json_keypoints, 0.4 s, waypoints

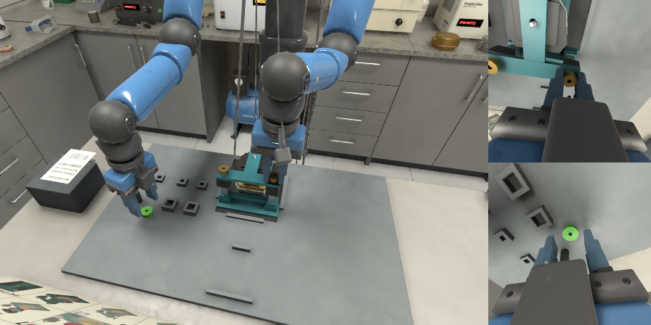R 606 -224 936, 0 0 -100, 96 -27 0, 44. L 532 62 1013, 0 0 -100, 0 100 0, 21. Base. Camera 958 92 1445, -71 -16 -68, -21 98 -1
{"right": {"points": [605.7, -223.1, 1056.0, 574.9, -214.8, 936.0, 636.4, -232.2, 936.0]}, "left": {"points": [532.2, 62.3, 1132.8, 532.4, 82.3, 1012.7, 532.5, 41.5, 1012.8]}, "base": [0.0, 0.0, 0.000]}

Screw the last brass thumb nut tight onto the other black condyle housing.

{"right": {"points": [606.1, -223.1, 1055.7, 575.2, -214.9, 935.7, 636.6, -232.3, 935.7]}, "left": {"points": [532.6, 62.2, 1132.1, 535.4, 89.6, 1012.0, 529.9, 34.0, 1012.2]}, "base": [0.2, 0.0, 0.000]}
